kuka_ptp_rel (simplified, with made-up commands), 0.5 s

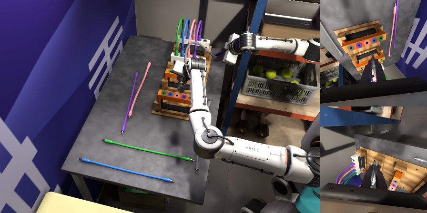R joints 83 9 -74 69 42 -87 17, 687 -64 184, 61 -13 -78, -45 75 -47, 13. L joints 90 39 -83 79 79 -61 -16, 682 172 198, 54 -27 -80, 75 57 32, 12. Torso joints 300. Base. Camera 22 839 1120, 49 -41 -77, -64 -77 0

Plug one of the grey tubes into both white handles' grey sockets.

R: PTP_REL {A1 0.05, A2 0.32, A3 0.12, A4 0.47, A5 0.21, A6 0.03, A7 -0.40}
R: GRIP(0.0)
L: PTP_REL {A1 0.11, A2 0.21, A3 0.03, A4 0.49, A5 -0.14, A6 -0.12, A7 0.29}
L: GRIP(0.0)
SET_base({forward 2.0, left 0.0, turn_left 0.12})
